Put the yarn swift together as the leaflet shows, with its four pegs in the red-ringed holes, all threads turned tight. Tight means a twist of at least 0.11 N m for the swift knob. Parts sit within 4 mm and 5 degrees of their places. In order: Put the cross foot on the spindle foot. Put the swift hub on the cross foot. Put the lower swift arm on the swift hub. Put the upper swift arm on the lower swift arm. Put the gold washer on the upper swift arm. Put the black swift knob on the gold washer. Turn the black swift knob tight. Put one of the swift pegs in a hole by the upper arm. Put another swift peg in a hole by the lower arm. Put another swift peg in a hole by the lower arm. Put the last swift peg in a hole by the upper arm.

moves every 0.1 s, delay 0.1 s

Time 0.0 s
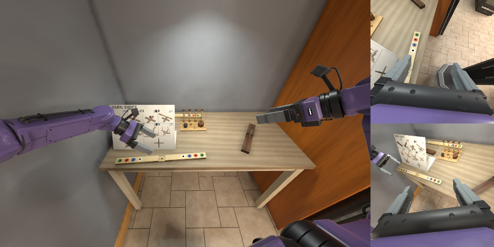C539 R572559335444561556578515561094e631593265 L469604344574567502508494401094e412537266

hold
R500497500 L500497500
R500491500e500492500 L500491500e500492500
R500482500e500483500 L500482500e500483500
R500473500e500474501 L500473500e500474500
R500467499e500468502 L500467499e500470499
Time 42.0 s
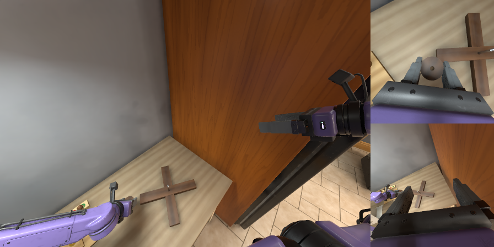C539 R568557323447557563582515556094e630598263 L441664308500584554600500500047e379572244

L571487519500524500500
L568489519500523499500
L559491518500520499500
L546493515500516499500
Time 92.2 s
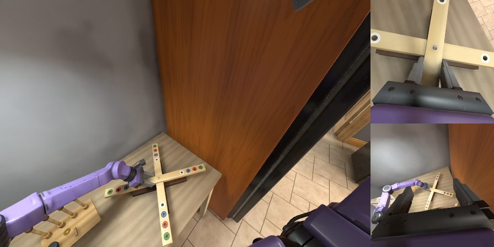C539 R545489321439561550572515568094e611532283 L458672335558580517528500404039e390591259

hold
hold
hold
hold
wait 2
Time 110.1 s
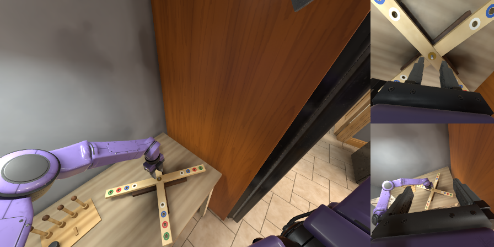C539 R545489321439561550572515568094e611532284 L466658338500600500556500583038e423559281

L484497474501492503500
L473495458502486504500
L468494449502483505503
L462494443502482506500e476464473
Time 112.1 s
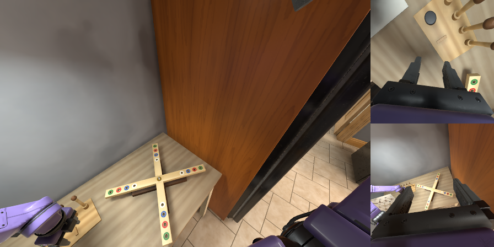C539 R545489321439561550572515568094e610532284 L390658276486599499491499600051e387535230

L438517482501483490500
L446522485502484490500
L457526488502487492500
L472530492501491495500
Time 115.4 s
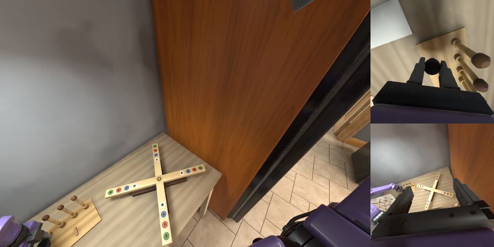C539 R545489321439561550572515568094e611533284 L365669269500600500467500595034e376552214

hold
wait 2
L508494513500501500500
L517489526500502500500
L530484540500501500500
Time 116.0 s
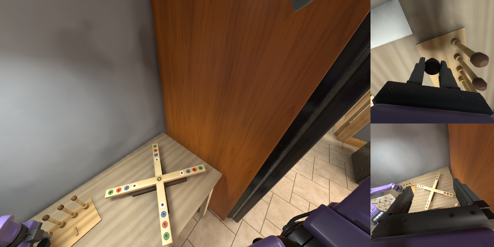C539 R545489321439561550572515568094e611533284 L365669270500600500468500595034e376551215

L542482545500498500500
L551482546500496500500
L556482544500494500500e513486539
L559483542500493499500e516486542
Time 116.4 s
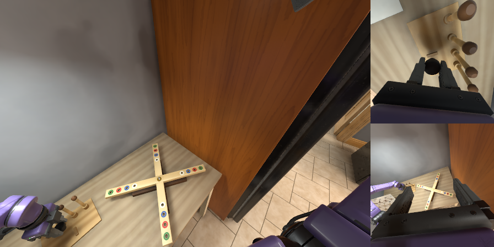C539 R545489321439561550572515568094e611532284 L377664283500600500467500594034e378549224

L560483540501492499500
L560484540501491499500
L560484540501491500500
L560484540500491500500
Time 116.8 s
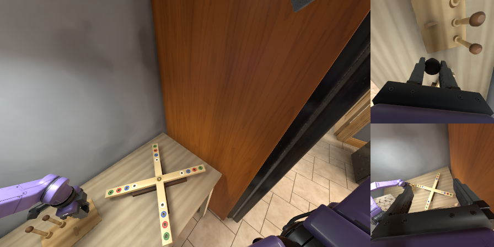C539 R545489321439561550572515568094e611533284 L396658297500600500459500591034e384544238

L561484540500491499500
L561484540500491499500
L561485540500491499500
L561486539500492500500e537498539
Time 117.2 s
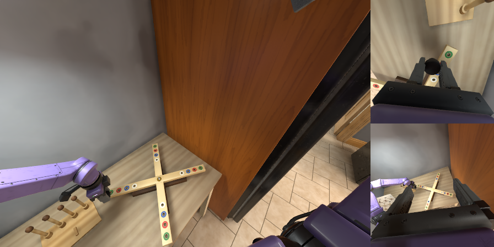C539 R545489321439561550572515568094e611533284 L416653310500600500450500587034e392543252

L562489539501493500500e539501538
L563492538501495500500e541504537
L563496538e542509536
L564502535500500499500
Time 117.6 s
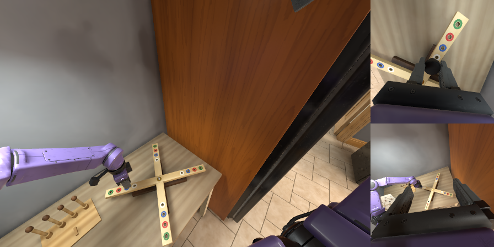C539 R545489321439561550572515568094e611532284 L436649323499600500443500582034e405542265

L564509533501504499500
L562517530501508499500
L559522526501511499500
L550522521501511500500
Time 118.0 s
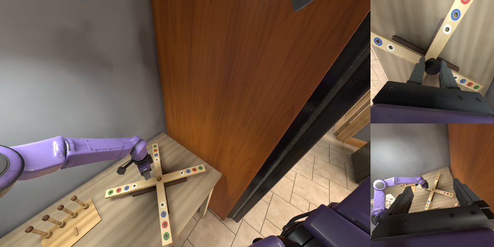C539 R545489321439561550572515568094e611533284 L457651334500600499445500584034e419549276

L540519516501510500500
L524512510
L511506505
hold
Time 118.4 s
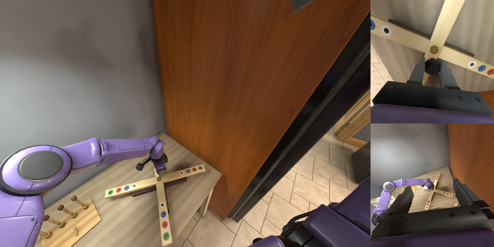C539 R545489321439561550572515568094e610533284 L472658339500600499455501589034e430557283

hold
hold
hold
hold
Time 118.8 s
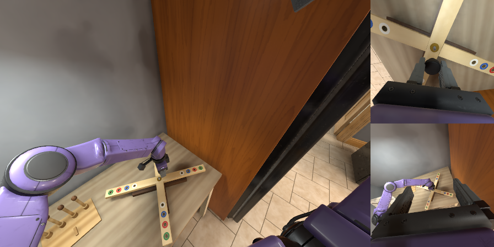C539 R545489321439561550572515568094e611533284 L473658340500600500455500590034e431558283

hold
L498500501
hold
hold
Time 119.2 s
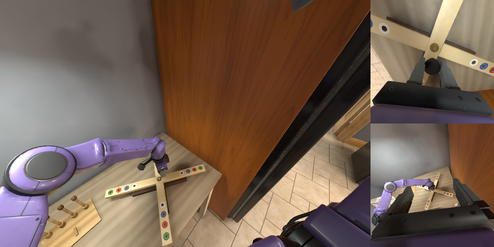C539 R545489321439561550572515568094e611533284 L472658340500600500455500590034e431558283

hold
hold
L495502497
L491503495500501500500
L487505493
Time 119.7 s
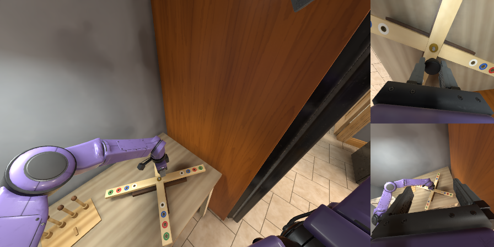C539 R545489321439561550572515568094e611533284 L472659340500600500455500590034e430558283

L487506493
L489508494
L492509496
L495510498
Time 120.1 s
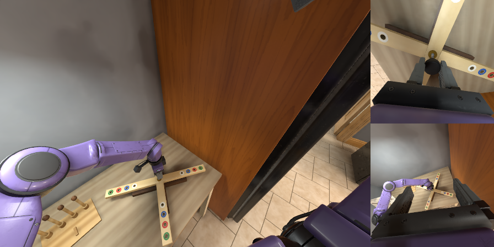C539 R545489321439561550572515568094e611533284 L468661338500600500456500590034e427558282

L498510499
L499511500
L500511500
hold
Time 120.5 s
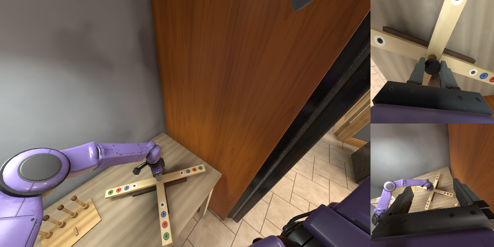C539 R545489321439561550572515568094e611533284 L467664338500600500456500590034e427560283

hold
L499503499
hold
hold
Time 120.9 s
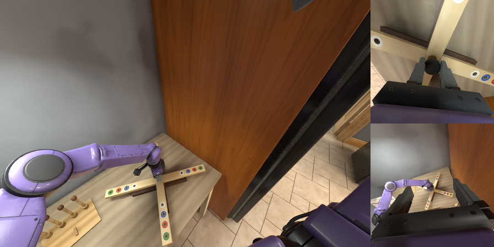C539 R545489321439561550572515568094e610533284 L467666338500600500456500590034e427561283

hold
L499502499
L499504499500503500500
L499504499500522500500
L499502499500544500500e500503501
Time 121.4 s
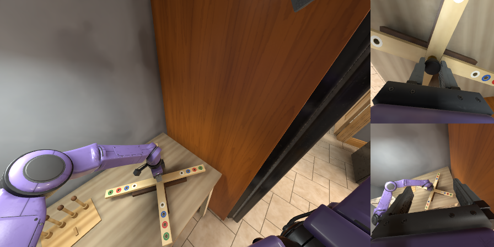C539 R545489321439561550572515568094e610533284 L467666338500600500457500590034e427561283

L499501499500561500500
L499500499500569500500
L499500499500571500500
L499500499500572500500
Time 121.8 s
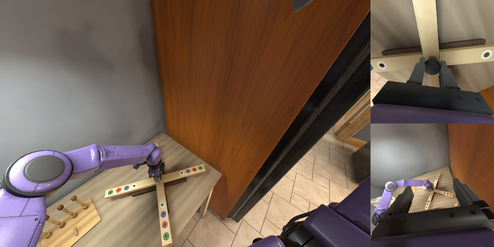C539 R545489321439561550572515568094e610532284 L467667338500600500512499599034e426562283

L499500499500571500500
L499500499500571500500
L499500499500571500500e498503500
L499500499500572500500
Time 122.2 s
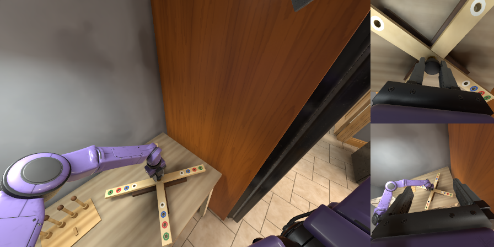C539 R545489321439561550572515568094e610532284 L467667338500600500580500560034e424564283

L499500499500572500500
L499500499500572500500
L499500499500571500500
L499500499500571500500
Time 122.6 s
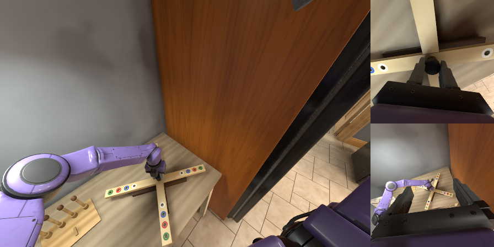C539 R545489321439561550572515568094e610532284 L467667338500600500599500484034e423565283

L499500499500572500500e499501500
L499500499500572500500
L499500499500572500500
L499500499500572499500
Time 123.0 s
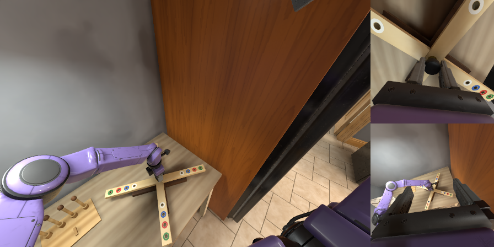C539 R545489321439561550572515568094e610532284 L467667338500600500557500418034e423566283

L499500499500572499500
L499500499500571499500
L499500499500571500500
L499500499500571500500e500500500
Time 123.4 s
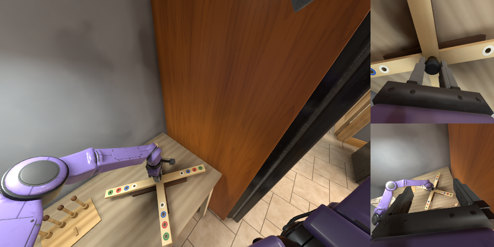C539 R545489321439561550572515568094e611533284 L467667338500600500480500402034e422567282

L499500500500571500500
L499500500500571500500
L499500500500571500500
L499500500500567500500
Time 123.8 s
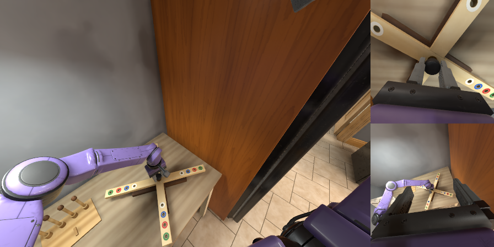C539 R545489321439561550572515568094e611533284 L467667338500600500415500447034e422568283

L499499500500549500500
hold
L499499500500510500500
hold
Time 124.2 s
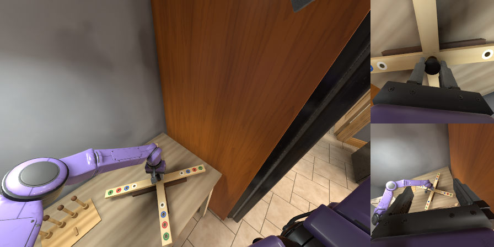C539 R545489321439561550572515568094e611533284 L467667338500600500400500505034e421568282

hold
hold
L499499500500500500511
hold
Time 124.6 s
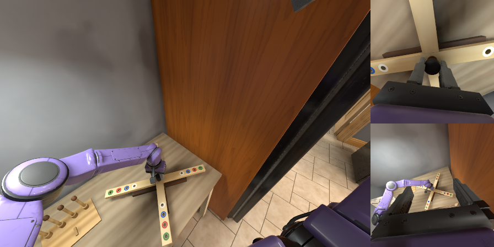C539 R545489321439561550572515568094e611533284 L467667338500600500400500507034e421568282

hold
L500500499
L500500499500487500500
L500500500500466500500
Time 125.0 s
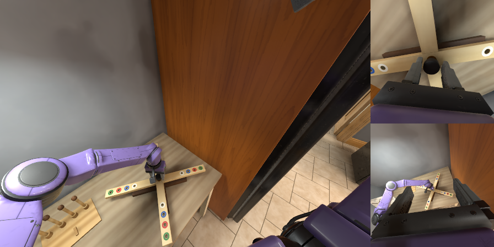C539 R545489321439561550572515568094e611533284 L467667338500600500400500507045e421568282

L501500500500446500500e502497500
L501500500500434500500
L501500500500430500500
L500500500500429500500
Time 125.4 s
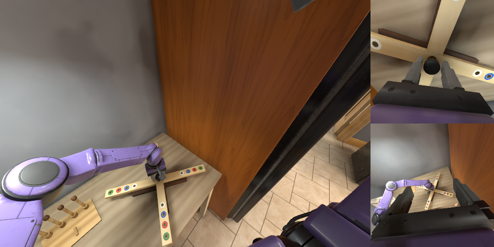C539 R545489321439561550572515568094e611533284 L467667338500600500413500451045e422568283

L499500500500429500500
L499500500500429500500
L499500500500429500500e502496500
L500500500500429500500
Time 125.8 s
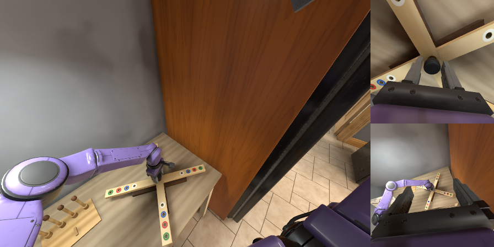C539 R545489321439561550572515568094e611533284 L467667338500600500475500403045e422567282

L500500500500430500500
L500500499500429500500
L500500500500429500500
L500499500500429501500
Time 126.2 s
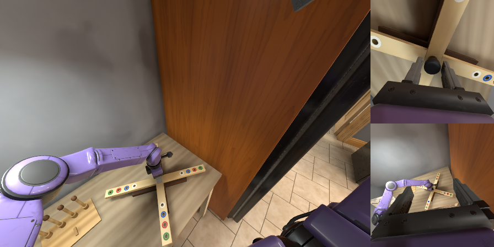C539 R545489321439561550572515568094e611533284 L467667337500600500552500415045e422566283

L500499500500429500500e504496501
L500500500500429500500
L500500500500429500500
L500500500499429500500
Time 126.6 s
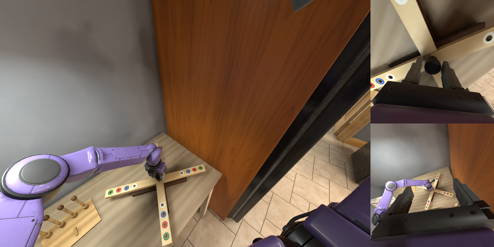C539 R545489321439561550572515568094e611532284 L467667338500600500598500478045e423565283

L500500500499429500500
L500500500499429500500e506495501
L500500499500437500500
L499500500500451501500
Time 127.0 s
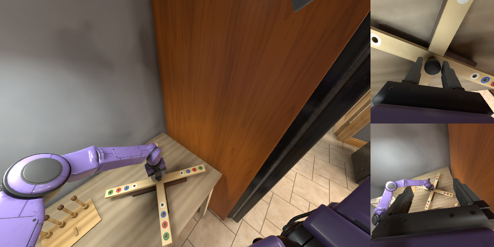C539 R545489321439561550572515568094e611533284 L467667338500600500583500555045e424565283

L500500499500469501500
L500500500500484500500
hold
hold
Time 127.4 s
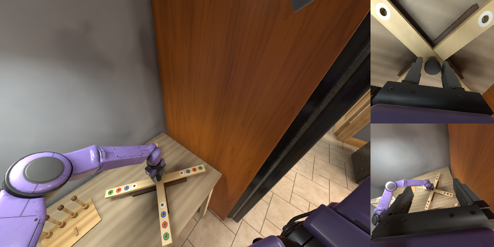C539 R545489321439561550572515568094e611533284 L467667338500600500558500581045e425563283

L500500500500500500460
L500500500500500500460
L500500499500500500465
L500500499500500500500
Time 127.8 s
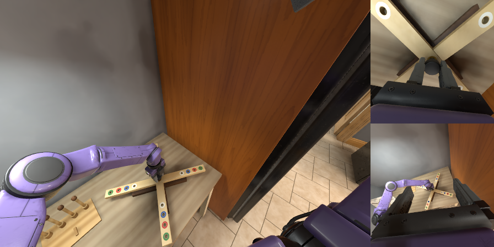C539 R545489321439561550572515568094e611533284 L467667338500600500558500582034e425563283

L500500499500512500500
L500500499500532500500
L500500499500551500500
L500500499500561500500
L499500499500565500500
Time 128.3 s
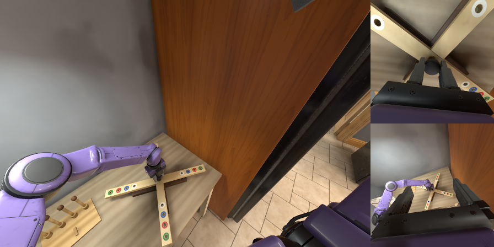C539 R545489321439561550572515568094e611533284 L467667337500600500577500563034e425564283

L499500499500567500500
L499500499500567500500
L499500499500567500500
L499500499500567500500e498501499
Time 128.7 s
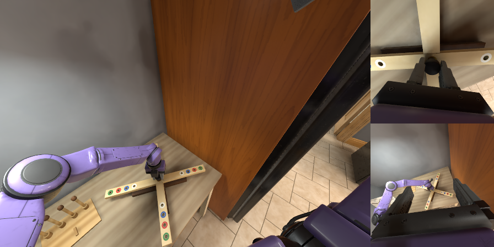C539 R545489321439561550572515568094e610533284 L467667337500600500600500494034e423566283

L499500499500567499500
L499500499500567499500
L499500499500566499500
L499500500500566500500
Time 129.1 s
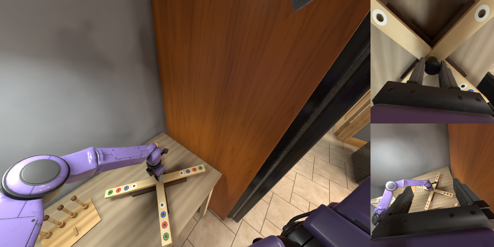C539 R545489321439561550572515568094e610532284 L467667337500600500568500427034e423566283

L499500500500566500500
L499500500500567500500e500500500
L499500500500567500500
L499499500500567500500
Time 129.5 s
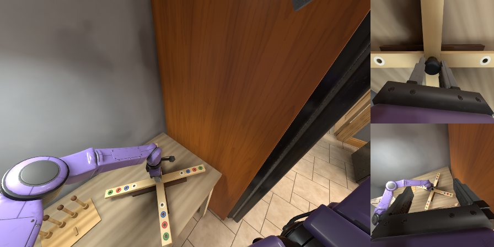C539 R545489321439561550572515568094e610532284 L467667338500600500500500400034e422567283

L499499500500567500500
L499499500500567500500
L499499500500567500500
L499499500500566500500
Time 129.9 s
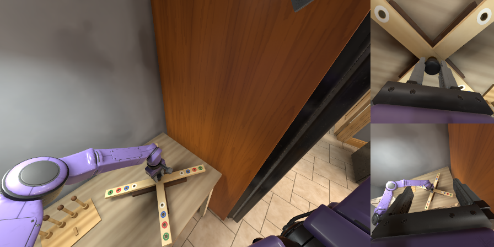C539 R545489321439561550572515568094e611533284 L467667337500600500431500428034e422567282

L499499500500566500500
L499499500500555500500
L499499500500536500500
hold
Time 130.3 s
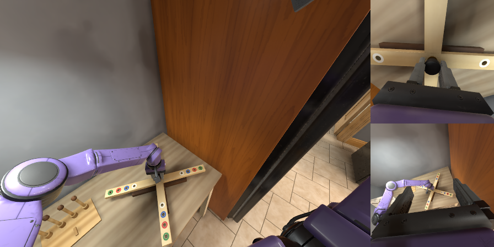C539 R545489321439561550572515568094e610533284 L467667337500600500400500493034e421568282

hold
hold
hold
L499499500500499500511
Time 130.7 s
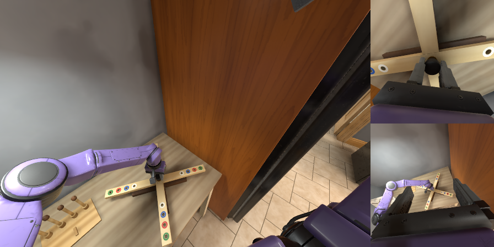C539 R545489321439561550572515568094e610533284 L467667337500600500400500508034e421568282

hold
hold
hold
L501500500500496500500
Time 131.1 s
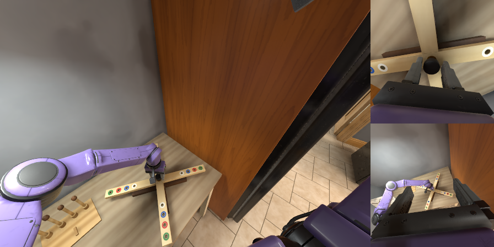C539 R545489321439561550572515568094e611533284 L467667338500600500400500507045e421568282

L501500500500478500500e503498501
L500500500500456500500
L500500500500439500500
L500500500500432500500
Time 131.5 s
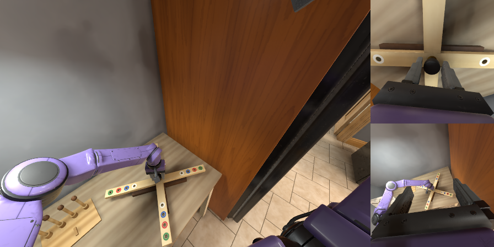C539 R545489321439561550572515568094e611533284 L467667337500600500402500479045e421568282

L500500500500430500500e502497500
L500500500500429500500
L500500500500429500500
L500500500500429500500
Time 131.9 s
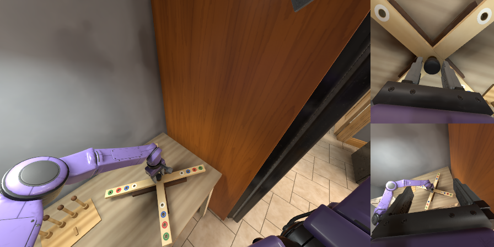C539 R545489321439561550572515568094e611532284 L467667338500600500447500415045e422567283

L499500500500429500500
L499500500500429500500
L499500500500429500500e503497501
L500500500500429500500
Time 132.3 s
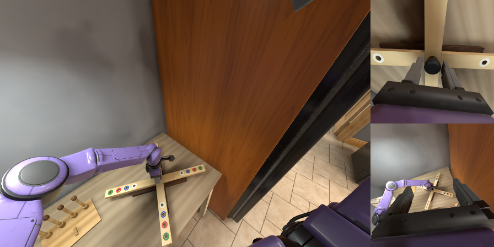C539 R545489321439561550572515568094e611532284 L467667338500600500524500403045e422567283

L500499500500429500500
L501499500500429500500
L500500499500429500500
L500500499500429500500e504496501
